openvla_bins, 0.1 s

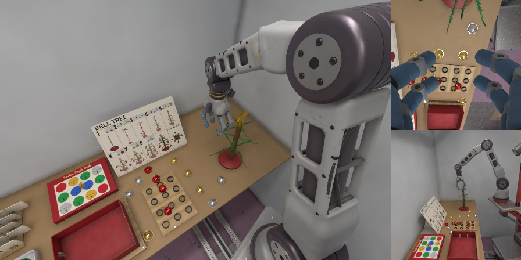R 82 -16 768, 2 70 71, 67 51 -53, 46, tips 18 -31 147, 18 31 147, -18 31 147, -18 -31 147. Base. Camera 939, 0 -63 -78

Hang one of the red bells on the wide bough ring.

111 140 133 126 116 113 94 128 128 128 128 128 128 128 128 128 128 128 128 128 128 128
